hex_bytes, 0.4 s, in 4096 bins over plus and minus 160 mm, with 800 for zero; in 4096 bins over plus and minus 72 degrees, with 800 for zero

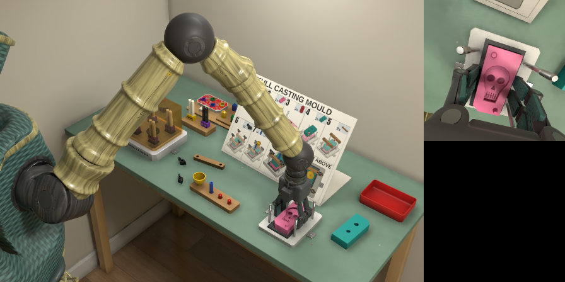R 240 1192 1200, 0 100 0, 76 0 -65, 67. Base. Camera 1230, 0 60 80, 100 0 0

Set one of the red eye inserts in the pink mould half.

8037F36EB8047FF7F9678800800800
